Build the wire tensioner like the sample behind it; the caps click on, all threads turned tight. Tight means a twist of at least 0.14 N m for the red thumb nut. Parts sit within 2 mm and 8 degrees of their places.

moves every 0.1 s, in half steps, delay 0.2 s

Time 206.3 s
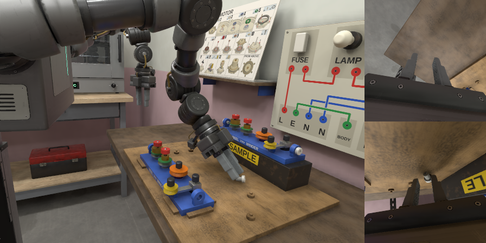C515 R546572385556574463555500584026e508471380 L463550493500600500583500444034e431454538

R520486487532500545500e527506362
R513498491524500535500e516518407
R505506497515500522500e509520449
R502506500508500510500
hold
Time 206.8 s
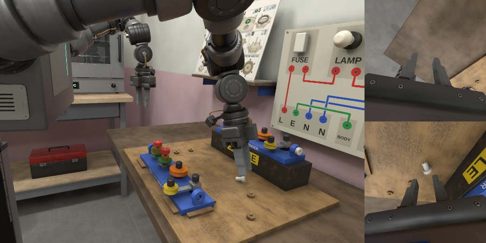C515 R549569382523596485555500584031e516469345 L463550492500600500583500444034e431454538

hold
hold
R500498500502512499500
R500496502505526497500
R500496500510544494500
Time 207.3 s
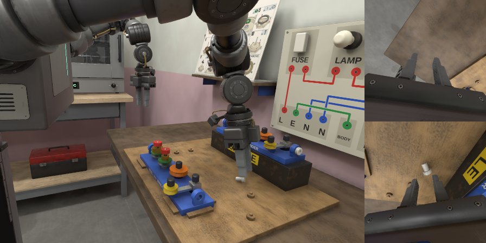C515 R549569382520597487556499583031e517471342 L463550493500600500583500444034e431454538

R500494500513558491500
R500494500515572489500
R500494500517580490500
R502494500519582488500
R501494502519582488500
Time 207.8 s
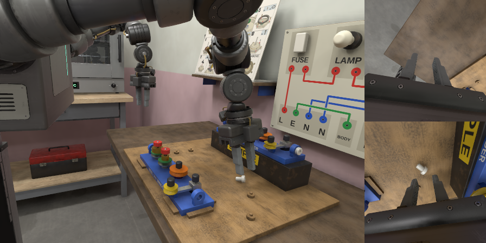C515 R549568382521597487585488551031e517472340 L463550493500600500583500444034e431454538

R501494502519584488500e498494500
R503496503519584488500e497488503
R503496503519582490500
R501500502519582490500e500502498
R503504503519582490500e500498502
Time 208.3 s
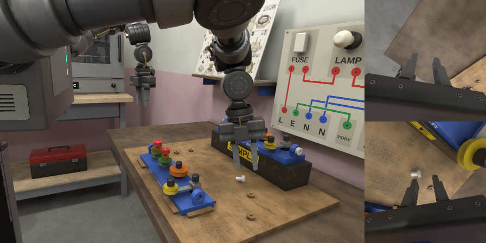C515 R550567383522597488593476473031e518473339 L463550493500600500583500444034e431454538

R503502503519582490500
R501504502519584490500
R502506500521584489500e502510492
R502506500521582491500e500498500
R500506500519580490500
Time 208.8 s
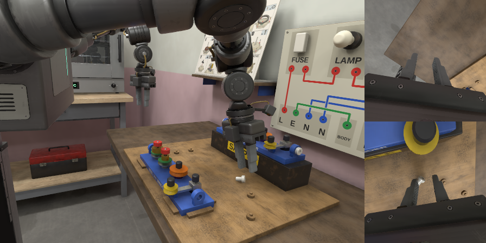C515 R551567384522597490537482409031e518475339 L463550493500600500583500444034e431454538

R500506502517574492500
R500506500516564494500
R502504500512546495500
R498504500507530498500
R498500500502514499500
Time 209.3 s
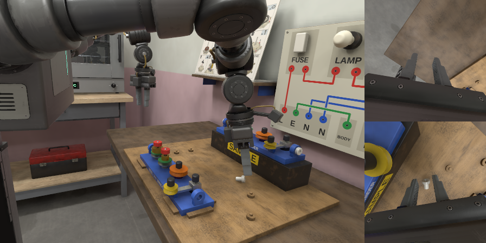C515 R551569384522597491471498404031e519478337 L463550493500600500583500444034e432454538

hold
hold
R500500500
hold
R502504500
R502510500500498500500
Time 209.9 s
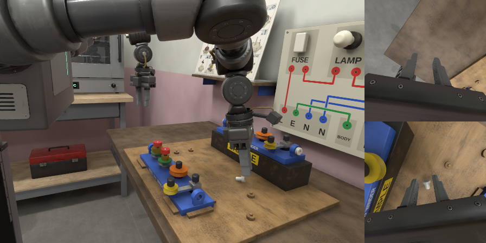C515 R551569384523597490462500408031e519479337 L463550493500600500583500444034e431454538

R502516500e500504500
R500518500e500504500
R500516500
R500516500
R500514500
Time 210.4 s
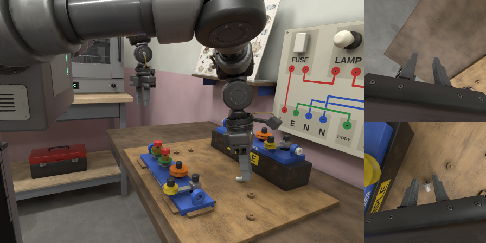C515 R551573384523597491463500407031e519480338 L463550493500600500583500444034e431454538

R500510500502500500469
hold
R498502500
hold
hold
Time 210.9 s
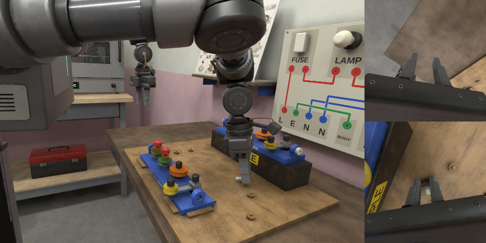C515 R551576384522597491463500407019e519482338 L463550493500600500583500444034e431454538

hold
R500500498
R499488496500502500500
R497476489502506500500
R489466472503510503500
R481464454505518503500e490464450
R475466438509526506500e485458436
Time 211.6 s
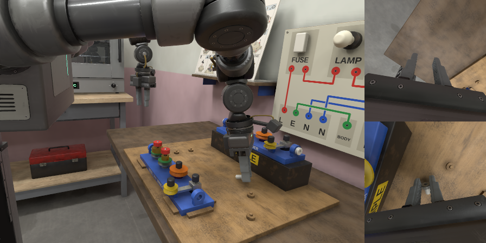C515 R551573383522597492461501408019e519481336 L463550493500600500583500444034e431454538

R467470428510530509500e482470419
R462476424510532511500e478480416
R459482426510536511500e474476423
R456488429508536510500e472482425
R449496431508536510500e472500425
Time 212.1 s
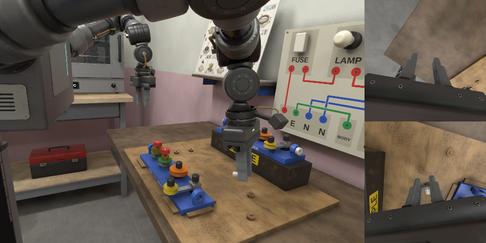C515 R543565366515599495440505420019e515473317 L463550493500600500583500444034e431454538

R444506436508536510500e470512422
R442514444505532512500
R442524458504526509500
R449528474502520507500
R462524488501514504500
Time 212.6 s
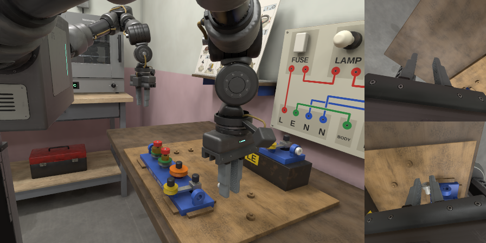C515 R530565348504600499417503445019e507473296 L463550493500600500583500444034e431454538

R476516498501508504500
R487510501
hold
hold
R500498500
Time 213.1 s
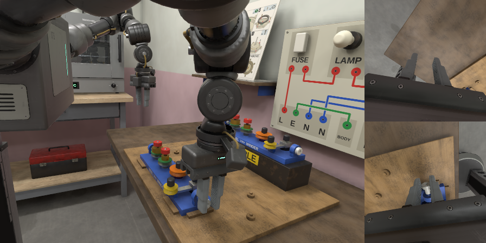C515 R520570345500600500411500455019e505477291 L463550493500600500583500444034e431454538

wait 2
R500500502
R497500505
R494500509
R495500511
R495500511498500500500
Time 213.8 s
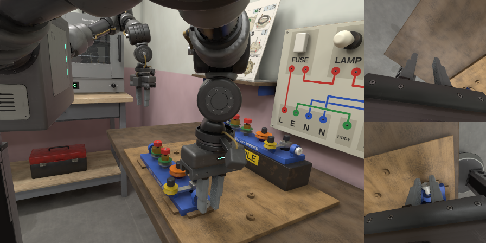C515 R520570345500600500411500455019e505477291 L463550493500600500583500444034e431454538

R493500513
R495498511
R496498509
R496500509
R496500507
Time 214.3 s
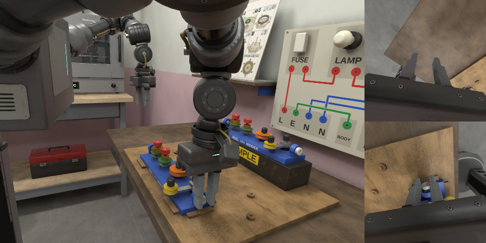C515 R519570348500600499411500455019e507477294 L463550493500600500583500444034e431454538

hold
hold
R500500502500500500500
hold
hold
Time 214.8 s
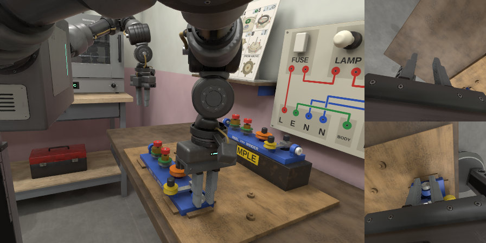C515 R518570349500600499411500455019e507477295 L463550493500600500583500444034e431454538

hold
R500500502500500500510
hold
hold
hold
hold
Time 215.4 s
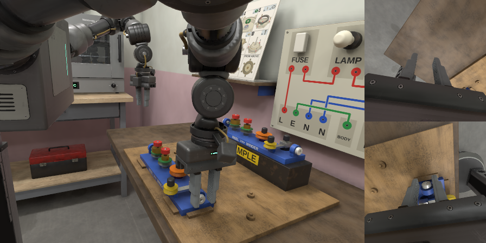C515 R518570349501600499411500455029e507477296 L463550493500600500583500444034e431454538

R498490500
R498476501502500500540
R500458502502500500540
R500442502500500500540e487458495
R500424500500500500531e479434501
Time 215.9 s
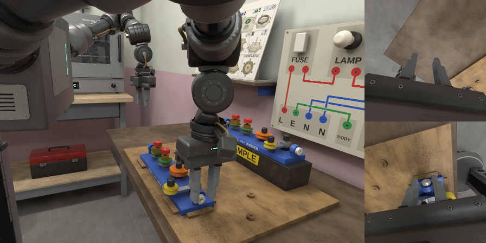C515 R518567349500600499411500455032e507475295 L463550493500600500583500444034e431454538

R500412500e474430497
R498416500e473440493
R498428500e473444499
R500448500e479454503
R502466500e487472501
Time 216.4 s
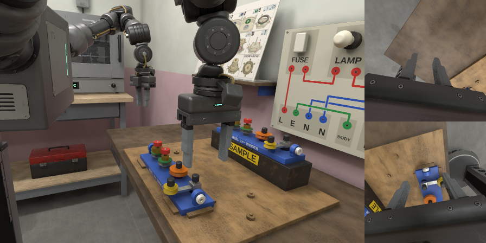C515 R518546349500600500411500455071e501460294 L463550493500600500583500444034e431454538

R502484500e494488499
R500496500
hold
hold
hold
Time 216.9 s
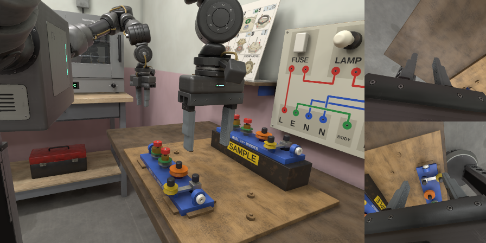C515 R518540349500600499411500455071e498454294 L463550493500600500583500444034e431454538

hold
hold
hold
hold
hold
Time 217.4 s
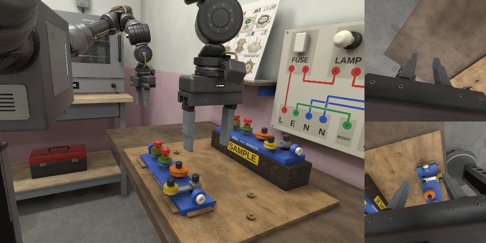C515 R518540349500600499411500455071e498454294 L463550493500600500583500444034e431454538

done
